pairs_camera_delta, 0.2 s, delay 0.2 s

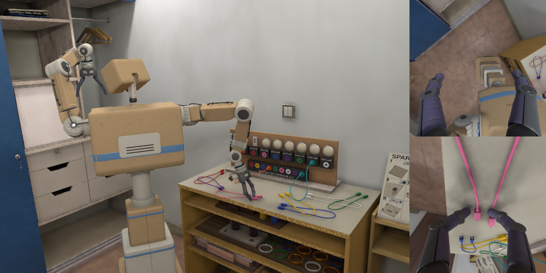R 251 321 1719, 37 93 4, 46 -23 86, 32, tips 0 -22 146, 0 27 147. L -637 -243 1802, 1 93 37, 95 -12 28, 126, tips 0 75 146, 0 -74 147. Base. Camera 741, -5 -97 -23

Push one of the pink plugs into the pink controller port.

R: position x=+10 y=+2 z=-5 rotation rx=+0.0 ry=-0.1 rz=+0.0 grip=-6 thumb thumb_x=+0 thumb_y=+4 thumb_z=-1 index index_x=+0 index_y=-6 index_z=-1 | L: position x=+0 y=+0 z=+0 | base forward=+0 left=+0 turn_left=+0.0
